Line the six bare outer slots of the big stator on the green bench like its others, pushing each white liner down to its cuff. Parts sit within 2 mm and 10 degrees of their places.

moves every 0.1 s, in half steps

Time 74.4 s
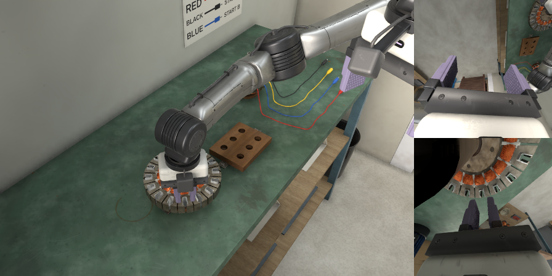C543 R489658374500600500599500513020e542608436 L556573341500600500448500586094e618562300

R502394465500500500540e491444474
R507410451500500500540
R507432451500500500540
R507460466501500498540
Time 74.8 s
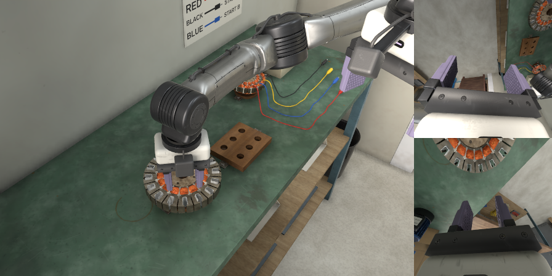C543 R490639366499600500599501513051e542597429 L556573341500600500448500586094e618562300

R503482485501500498540
R500496497500500500534
hold
hold
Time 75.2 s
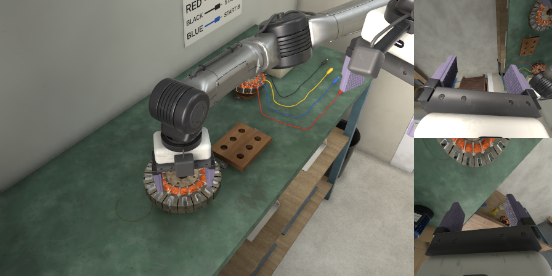C543 R490637364500600500599500513087e542596426 L556573341500600500448500586094e618562300

hold
hold
hold
hold
